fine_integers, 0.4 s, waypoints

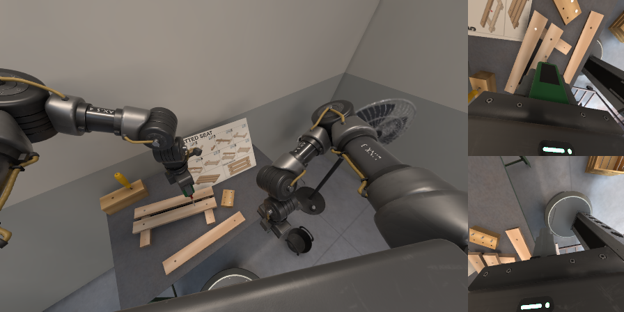R 298 -178 139, 0 0 -100, -91 -41 0, 0. L 467 112 243, 0 0 -100, -90 -43 0, 42. Base. Camera 129 -13 771, 66 -12 -75, -17 -98 0
29834,-17848,13852,26329,-17124,8,0,46722,11222,24274,26573,-16735,61,4181,0,0,0

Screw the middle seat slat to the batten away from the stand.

29764,-17888,13899,26333,-17130,15,0,44856,26638,24247,26593,-16751,-4,3174,-8,0,-2
